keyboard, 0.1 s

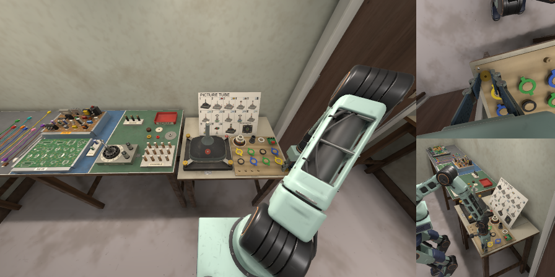R 462 728 403, 0 100 0, -100 0 -2, 27. Base. Camera 752, 0 75 66, 100 0 0

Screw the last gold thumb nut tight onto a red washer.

> r6 x4
